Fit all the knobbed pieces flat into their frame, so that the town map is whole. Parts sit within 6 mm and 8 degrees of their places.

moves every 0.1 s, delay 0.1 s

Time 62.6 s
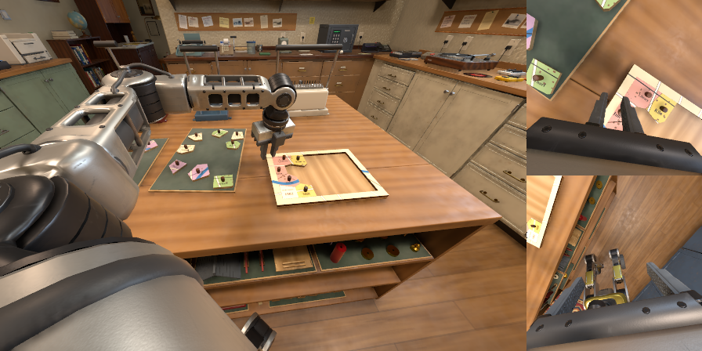C541 R571519257500600500578500438110e598479192 L502582368489596524592500540024e437526337 E538541

L458501481499517500500
L458501481500517500500
L461502483500516501500
L465504485500514501500
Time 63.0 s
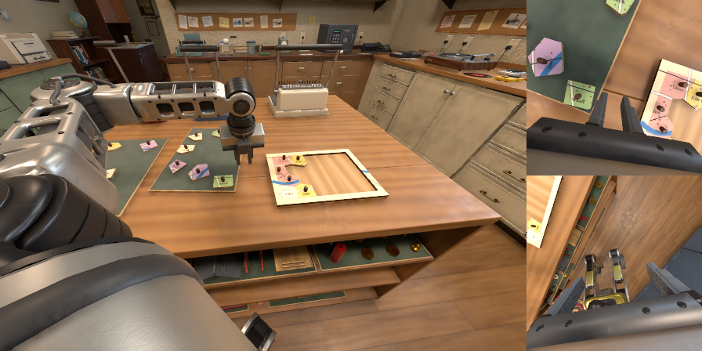C541 R571519257500600500578500438110e598479192 L483582360496596526599500515024e415529327 E538541

L472506488499511500500
L479507491499508500500
L487507494500506500500
L493506497
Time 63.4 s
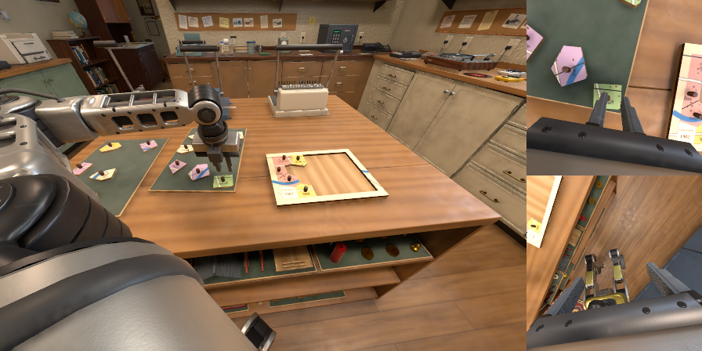C541 R571519257500600500578500438110e598479192 L470585354501597526600500497024e402531315 E538541

L497504499
hold
L500501500
hold
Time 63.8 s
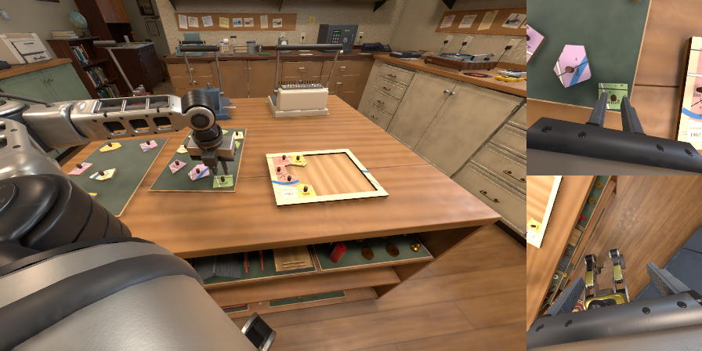C541 R571519257500600500578500438110e598479192 L468586353501596526600500494024e400532313 E538541

hold
hold
L500505499499501500500
L500511499
L500514499
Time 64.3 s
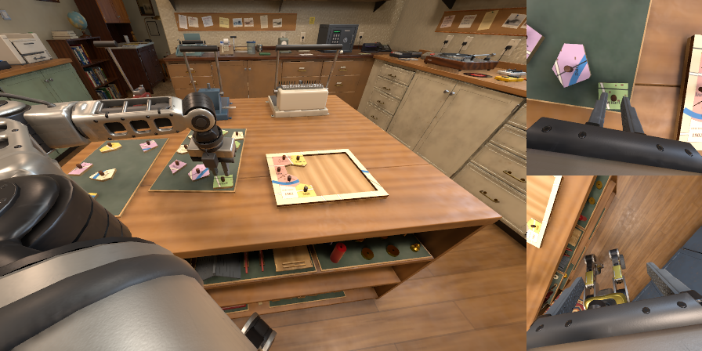C541 R571519257500600500578500438110e598479192 L468588353501597525600500494024e400532313 E538541

L500513499
L500509500
L500506500
hold
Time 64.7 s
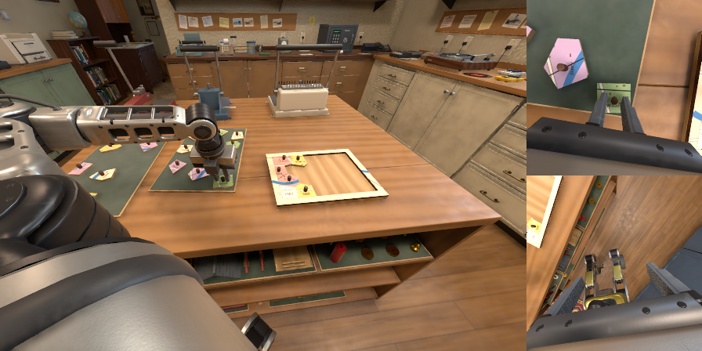C541 R571519257500600500578500438110e598479192 L468593353501597525600500494024e400532313 E538541

hold
L500500500500501500476
hold
hold
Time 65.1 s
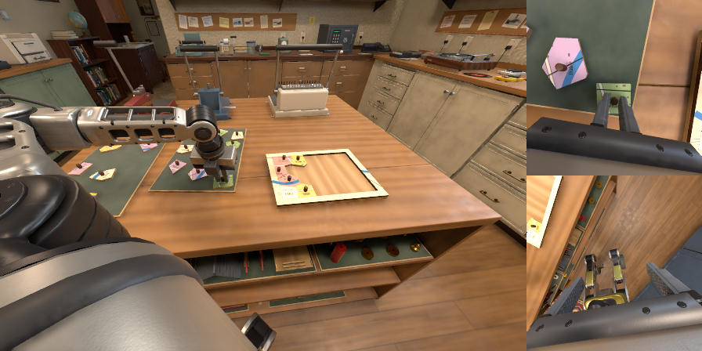C541 R571519257500600500578500438110e598479192 L468593353502597525600500493010e400532313 E538541

hold
L500499500
L500496500
L501492500
L503486501
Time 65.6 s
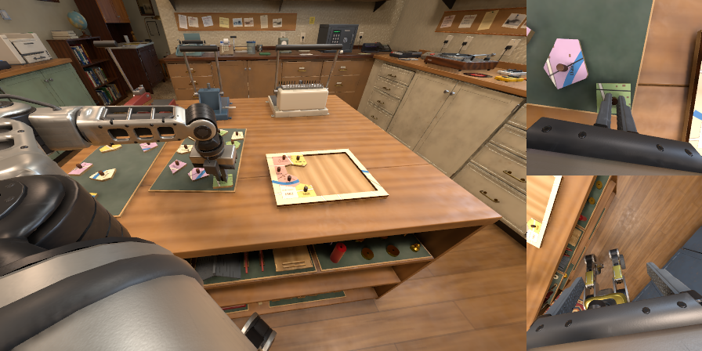C541 R571519257500600500578500438110e598479192 L468592353502597525600500493010e400532313 E538541

L506482502
L514481506
L523483509
L532487512
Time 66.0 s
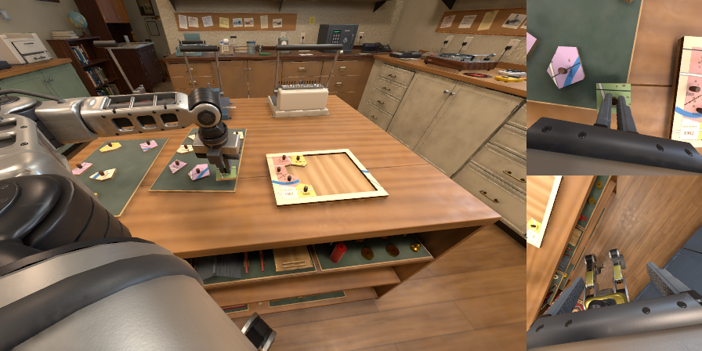C541 R571519257500600500578500438110e598479192 L473585355502597525600500493010e403531316 E538541

Re500500499 L539490515e534490529
L543495517
L545498517
L545501517
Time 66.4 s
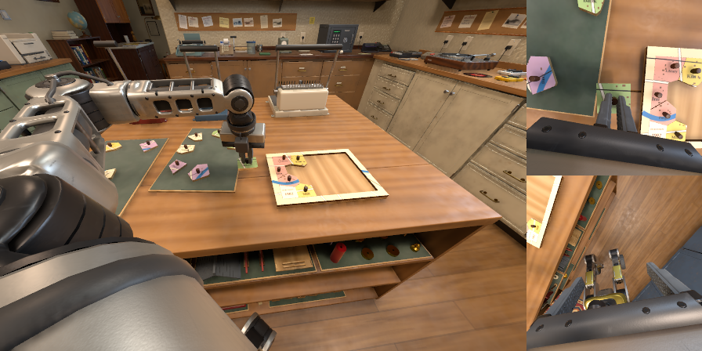C541 R571519257500600500578500438110e598479192 L490581361501597525600501493010e417528328 E538541

L545500517
L545500517500501500500
L545500517
L545500517e545497509
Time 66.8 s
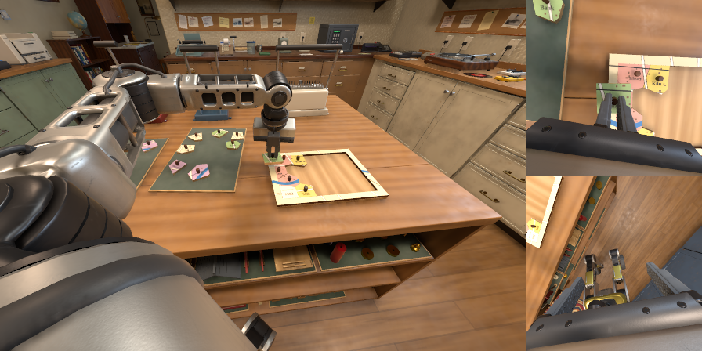C541 R571519257500600500578500438110e598479192 L510581369501597525600501492010e437526337 E538541

L545500517501501499500e546497506
L545499517e548498503
L544500517
L539502516
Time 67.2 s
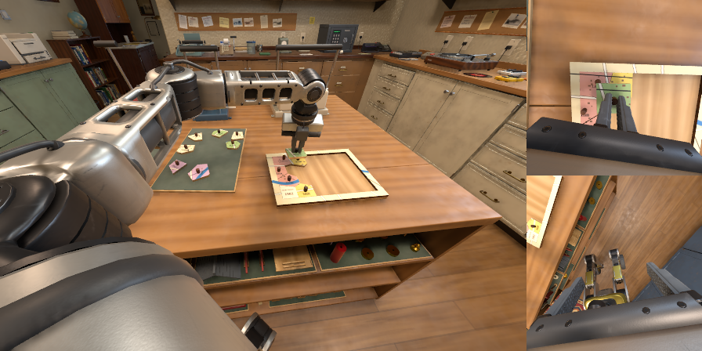C541 R571519257500600500578500438110e598479192 L531581376502597525600501491010e458525340 E538541

L533504513
L525505510
L518506508
L510507505
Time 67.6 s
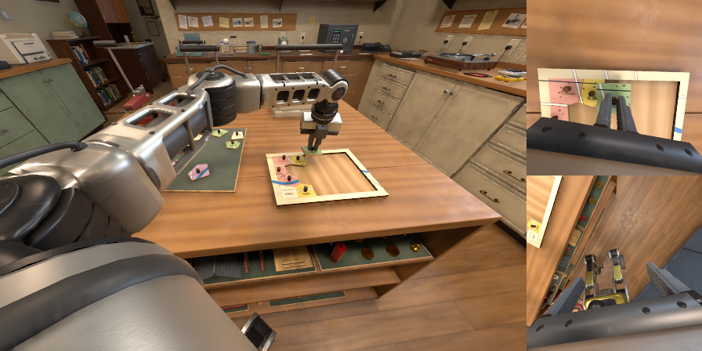C541 R571519257500600500578500438110e598479192 L544583381502597525600500491010e476527338 E538541

L505506502
L502504501
L501503501
L500502500
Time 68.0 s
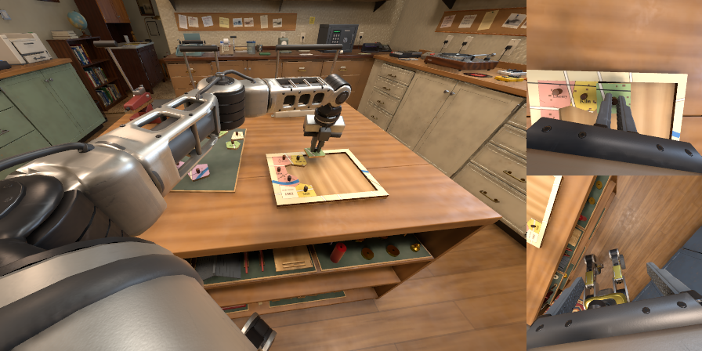C541 R571519257500600500578500438110e598479192 L546585382502597525600500491010e480529336 E538541

hold
hold
hold
L499504500500501500500
L499508500
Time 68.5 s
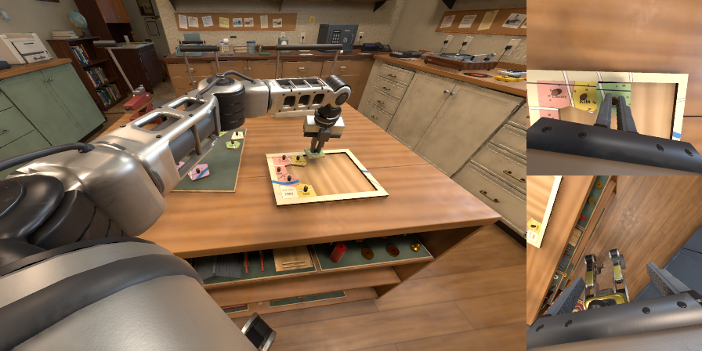C541 R571519257500600500578500438110e598479192 L546586382502597525600500491010e480529336 E538541

L500511500
L500510500
L500508500
L500507500
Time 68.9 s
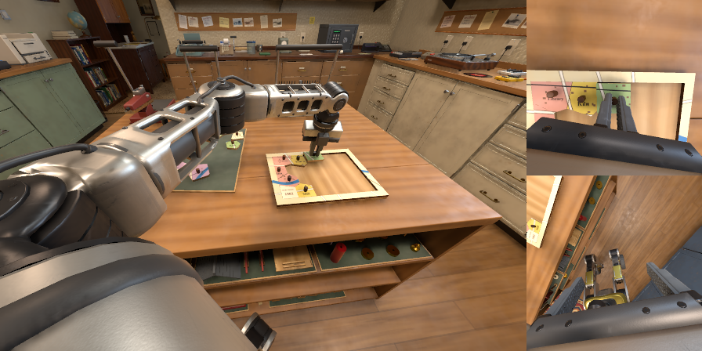C541 R571519257500600500578500438110e598479192 L546590382502597525600500490010e480531337 E538541

L500506501
L500504501
L500503501
hold
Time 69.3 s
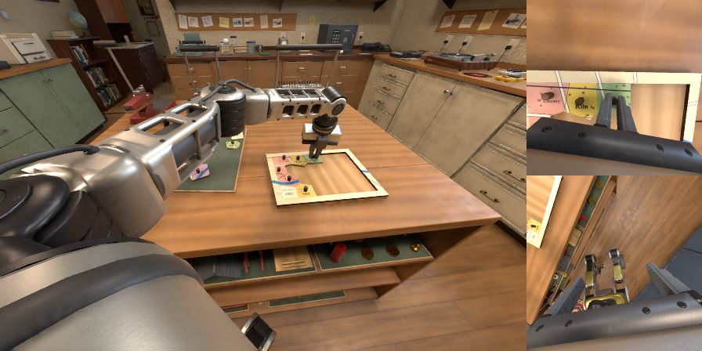C541 R571519257500600500578500438110e598479192 L546592382502597525600500490010e480532337 E538541

L500501500
hold
hold
L500501500500500500514
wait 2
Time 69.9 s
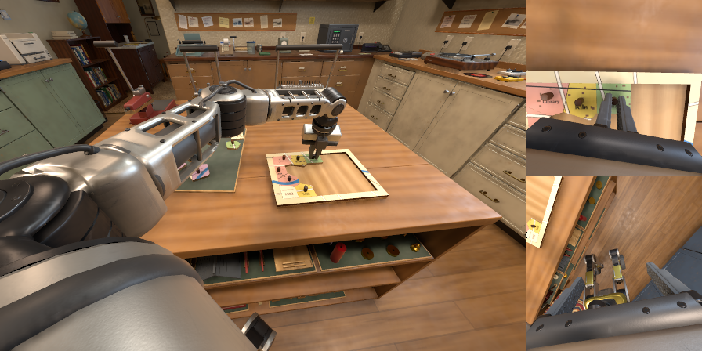C541 R571519257500600500578500438110e598479192 L546593383502597525600500490021e481533337 E538541

hold
L500497500
L500493500
L498488500
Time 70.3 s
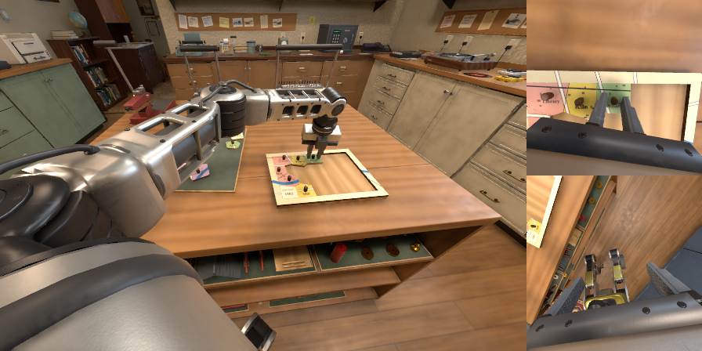C541 R571519257500600500578500438110e598479192 L546592382502597525600500490024e480533336 E538541

L496483499500499500500
L489482497500496500500e487487503
L479484494500492500500
L466489492500488500500
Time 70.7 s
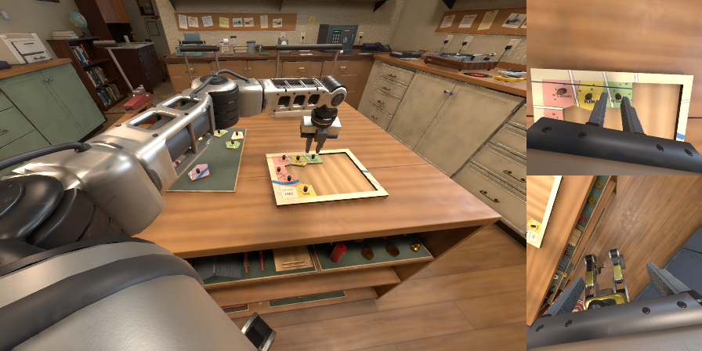C541 R571519257500600500578500438110e598479192 L542585382501597526600500495024e477529337 E538541

L456493489500485500500
L450497487499483500500
L447499486499482500500
L445500486499482501500e454496497
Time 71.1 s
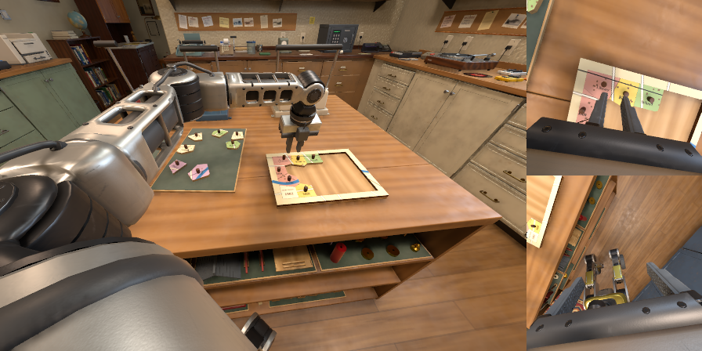C541 R571519257500600500578500438110e598479192 L523582377496597525598500518024e459526340 E538541

L445500486500481501500
L446500485500481500500
L445501485499481500500
L445500486499481501500
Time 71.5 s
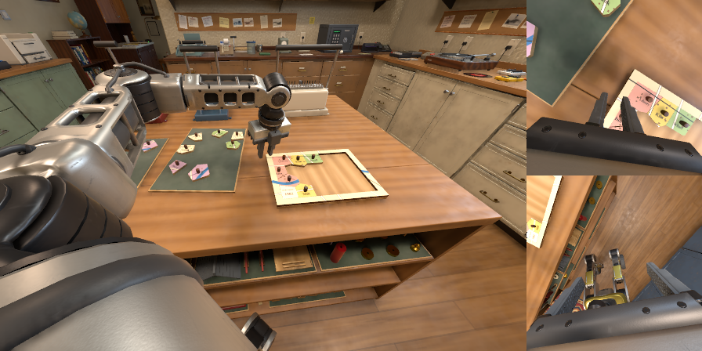C541 R571519257500600500578500438110e598479192 L499582370489597523589499545024e438526337 E538541

L445500486499481501500
L446500485500481500500
L446500485500481500500
L446500486499481501500
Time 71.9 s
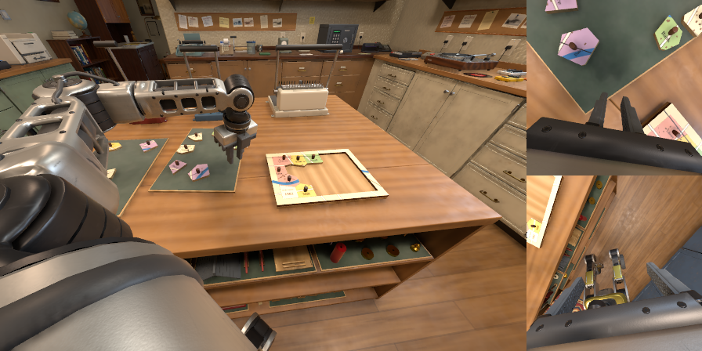C541 R571519257500600500578500438110e598479192 L474582364483597519573499569024e419528329 E538541

L446500486499481501500
L446501485500482500500
L446500485500482500500
L446500485500481500500e473510462
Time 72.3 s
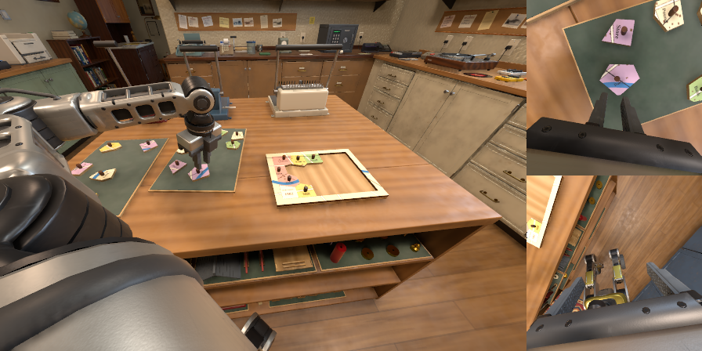C541 R571519257500600500578500438110e598479192 L450582357478597513550500586024e402531315 E538541

L447500484499481501500e475510462
L447500485499482501500e480510463
L447500485500482501500
L447501485500481500500e484500461
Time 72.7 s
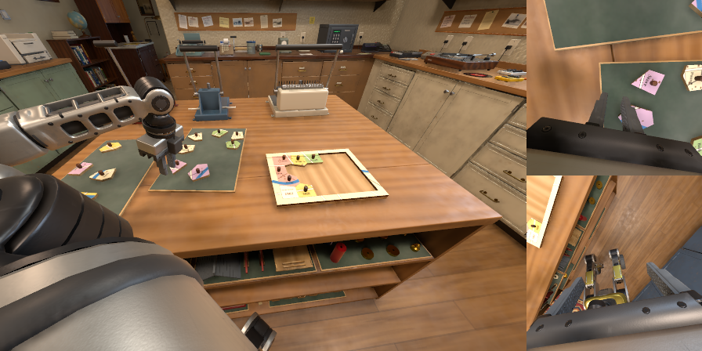C541 R571519257500600500578500438110e598479192 L426582351475597506524500597024e391535298 E538541

L446500485500481500500e487491463
L447500485500482501500e490485467
L447499485500482501500e492486470
L447499485500481500500e496490473
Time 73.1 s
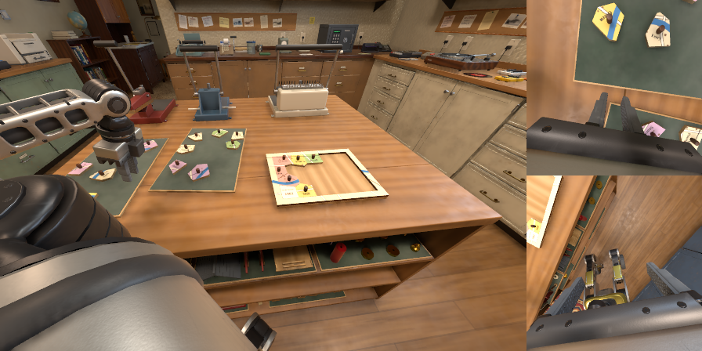C541 R571519257500600500578500438110e598479192 L403582344474597499495500600024e385533282 E538541

L447500485500481500500e497496477
L451502486500483500500e498500481
L457504487500485501500e499501487
L465506490500488501500
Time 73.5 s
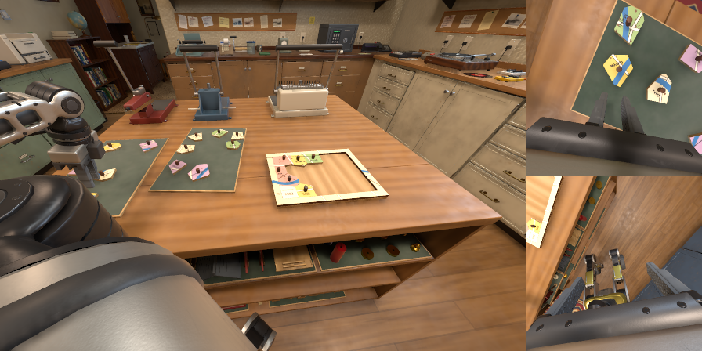C541 R571519257500600500578500438110e598479192 L380583338476597492468500595024e383530271 E538541

L474506493500491500500
L483506495500494500500
L491505497500497501500
L496504499
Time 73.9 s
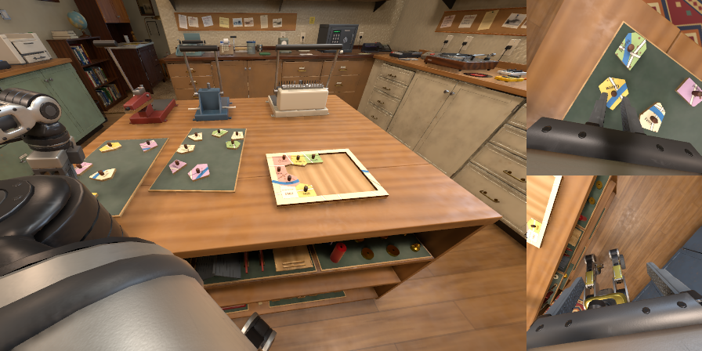C541 R571519257500600500578500438110e598479192 L370585334477597489456500590024e383530268 E538541

L499502500500499500500
hold
L501501501
hold
